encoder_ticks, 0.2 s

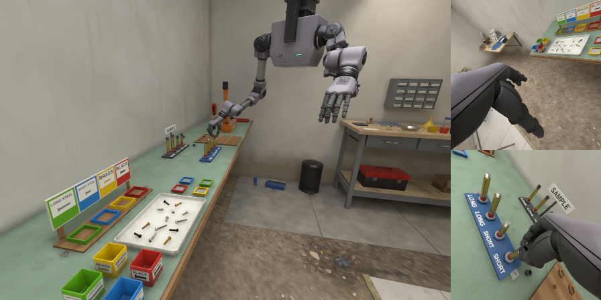R joints -23 12 95 -12 -41 41, 332 -383 95, 0 1 -100, 90 -44 -1, 11, tips 15 35 124, 22 61 125, 5 61 125, -12 43 56, -28 40 51. L joints 25 25 91 25 -79 1, 592 425 353, 0 0 -100, -100 0 0, 96, tips 15 12 123, 26 -105 124, 5 -106 125, -16 -106 122, -40 -102 103. Torso joints 717. Base. Camera 1387 642 464, -72 -63 -31, -66 75 2
1789,2185,3133,1908,1576,2516,11,15,35,124,22,61,125,5,61,125,-12,43,56,-28,40,51,2327,2331,3088,2329,1152,2055,96,15,12,123,26,-105,124,5,-106,125,-16,-106,122,-40,-102,103,717,0,0,2048

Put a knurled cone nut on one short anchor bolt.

1841,2109,3084,1699,1425,2841,0,18,46,121,22,55,123,5,55,123,-12,43,56,-27,40,52,2327,2331,3087,2329,1152,2055,96,15,12,123,26,-105,124,5,-106,125,-16,-106,122,-40,-102,103,717,0,0,2048
